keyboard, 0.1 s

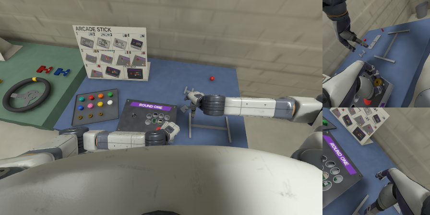R 156 565 306, 0 100 0, -19 0 98, 95, tips 15 -9 124, 23 101 126, 6 102 126, -10 40 66, -21 39 60. L 55 621 160, 0 100 0, -63 0 -78, 17, tips 15 -31 124, 24 -63 125, 6 -65 125, -10 -43 56, -22 -42 51. Base. Head -3 62. Camera 728, 0 88 47, 100 0 0

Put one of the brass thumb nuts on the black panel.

R> x1 L> f3 s1 x15
